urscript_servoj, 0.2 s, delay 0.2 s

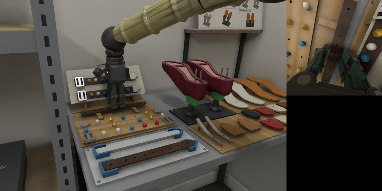R joints 109 1 35 50 -36 -67 119, 985 -23 31, 0 0 -100, 100 -3 0, 38. Torso joints 525. Camera 291 218 325, 83 -43 -35, -45 -89 2
servoj([1.9003, 0.0227, 0.6060, 0.8758, -0.6283, -1.1749, 2.0776])
rq_move(168)
set_torso([0.525])

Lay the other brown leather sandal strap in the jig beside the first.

servoj([1.8893, 0.0197, 0.6001, 0.8750, -0.6273, -1.1621, 2.0777])
